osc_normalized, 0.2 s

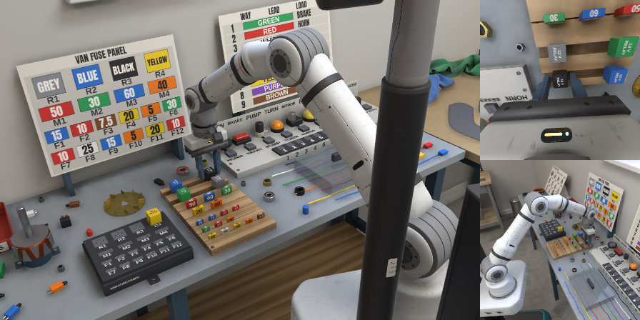R 596 316 40, -1 0 -100, -34 94 0, 40. Camera -521 417 725, 85 -14 -50, -20 -98 -5

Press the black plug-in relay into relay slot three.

[-0.006, -0.002, -0.006, 0.000, 0.000, 0.000, 0.28]
